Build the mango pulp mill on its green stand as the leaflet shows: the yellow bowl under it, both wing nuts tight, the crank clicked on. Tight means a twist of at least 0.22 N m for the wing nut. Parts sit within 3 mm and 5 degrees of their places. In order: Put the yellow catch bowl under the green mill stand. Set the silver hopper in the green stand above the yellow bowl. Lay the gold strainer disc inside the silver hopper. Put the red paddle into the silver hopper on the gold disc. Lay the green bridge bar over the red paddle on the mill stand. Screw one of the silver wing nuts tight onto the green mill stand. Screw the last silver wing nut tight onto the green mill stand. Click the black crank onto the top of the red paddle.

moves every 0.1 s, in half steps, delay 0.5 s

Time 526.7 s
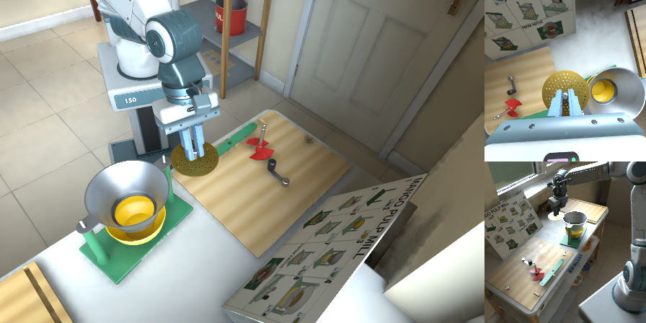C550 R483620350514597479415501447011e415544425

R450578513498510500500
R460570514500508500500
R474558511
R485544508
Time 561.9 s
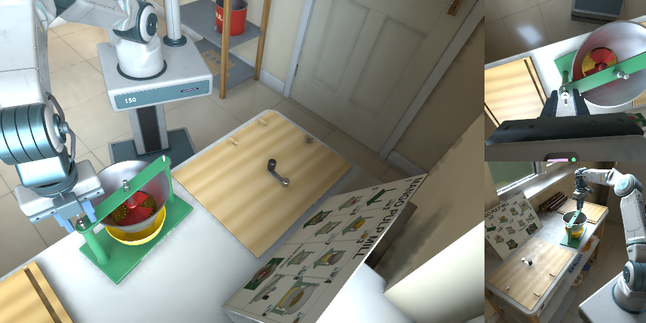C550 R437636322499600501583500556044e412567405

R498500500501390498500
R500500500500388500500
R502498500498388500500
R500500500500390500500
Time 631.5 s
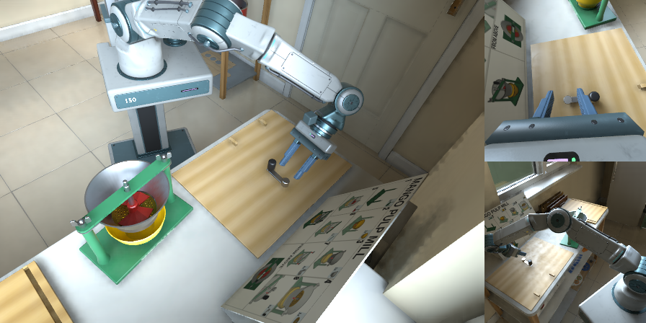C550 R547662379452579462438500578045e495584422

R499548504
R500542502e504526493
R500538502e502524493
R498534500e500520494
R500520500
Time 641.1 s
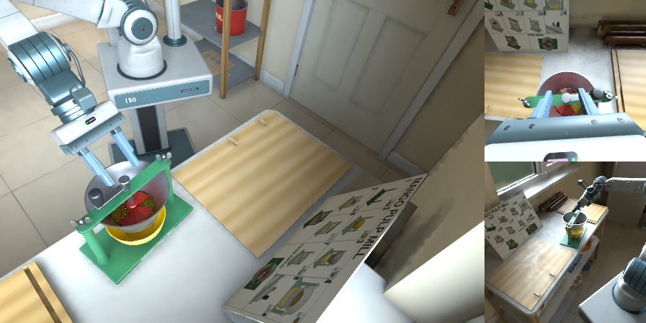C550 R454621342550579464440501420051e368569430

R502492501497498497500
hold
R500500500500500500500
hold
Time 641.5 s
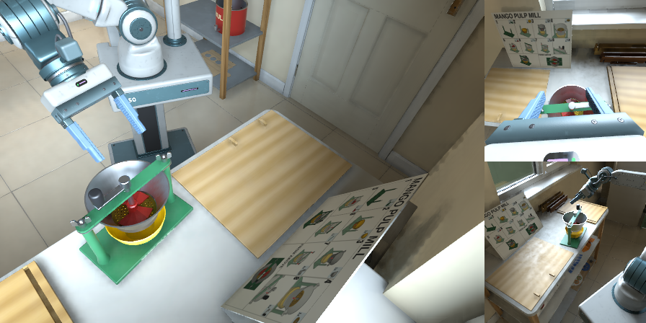C550 R457602344559568457440501420080e365567436

hold
hold
hold
hold
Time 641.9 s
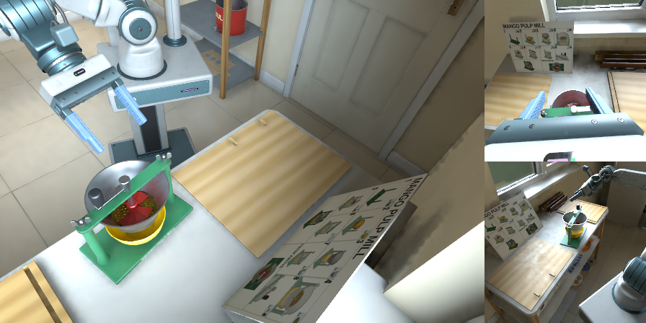C550 R457600345561566456441501419080e364568436

hold
hold
hold
hold
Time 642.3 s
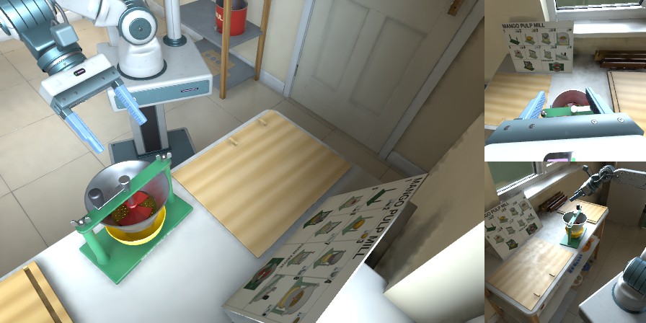C550 R458600345561566456441501420080e364568436

hold
hold
hold
hold
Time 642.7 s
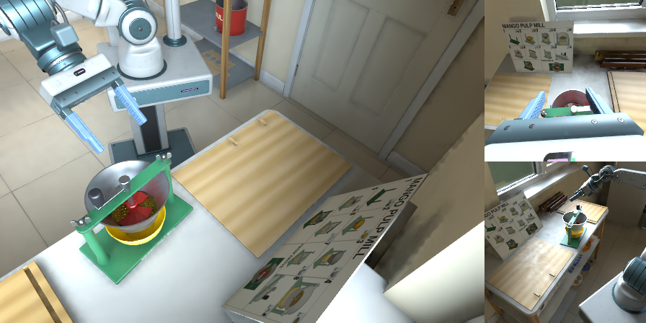C550 R458600345561566456441501420080e364568436

done
